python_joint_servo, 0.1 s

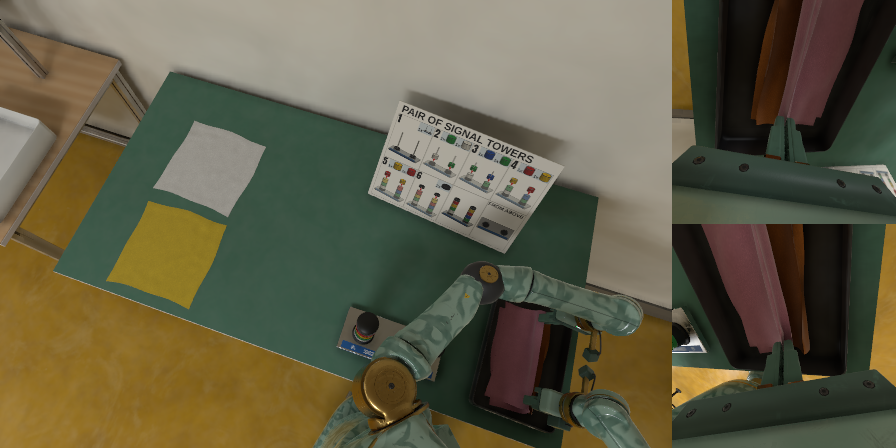R joints 109 9 -109 95 132 -72 52, 414 51 877, -22 22 -95, 68 -67 -31, 3. L joints 91 22 -81 69 134 -141 -35, 561 194 876, -23 23 -95, -67 67 33, 2. Torso joints 251. Base. Camera 15 279 2005, 15 32 -94, 90 -45 0
right.servo_j([1.903, 0.160, -1.897, 1.665, 2.306, -1.264, 0.916])
right.gripper.move(0.003)
left.servo_j([1.580, 0.387, -1.419, 1.199, 2.339, -2.463, -0.603])
left.gripper.move(0.002)
torso.move(0.251)
base.move(0.000, 0.000, 0.000)

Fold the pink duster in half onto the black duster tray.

right.servo_j([1.863, 0.185, -1.893, 1.646, 2.305, -1.265, 0.862])
right.gripper.move(0.002)
left.servo_j([1.567, 0.340, -1.428, 1.123, 2.325, -2.467, -0.618])
left.gripper.move(0.003)
